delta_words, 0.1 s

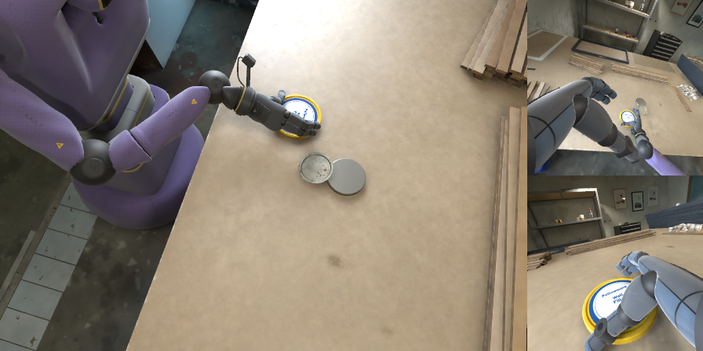R 80 759 469, 74 59 33, 52 -18 -83, 83, tips 20 -27 94, 26 100 102, 7 100 102. L -58 387 692, -14 63 -77, -97 -24 -2, 83, tips 17 11 104, 26 -92 107, 7 -92 107. Camera 776, 0 92 38, 100 0 0

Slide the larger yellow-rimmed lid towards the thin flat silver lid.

R left 5 up 3 near 30 tipnear 4 ccw 3 tipright 2t497505503i500493502m500497501 L right 0 tipaway 0
